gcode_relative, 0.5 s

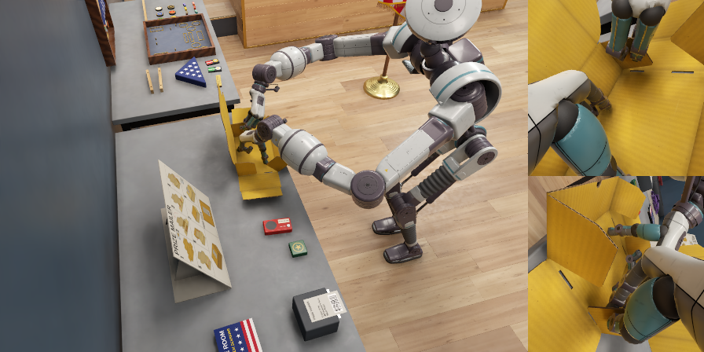R 840 -174 59, 59 3 -81, -3 100 1, 0, tips 20 47 153, 30 65 154, 6 65 154. L 831 -28 17, 0 1 -100, -73 68 1, 85, tips 21 13 151, 22 -130 153, 8 -54 93. Base. Camera 967 1317 1303, -9 -68 -72, -99 16 -2

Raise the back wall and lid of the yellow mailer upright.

T1 G91 G1 X0.1 Y0.4 Z-20.4 A-0.1 B12.1 C0.7 S0.0
T2 G91 G1 X0.0 Y0.0 Z0.0 A0.0 B0.0 C0.0 S82.2
T2 M100 (thumb) -0.9 0.7 -0.4
T2 M100 (index) -0.1 0.9 0.8
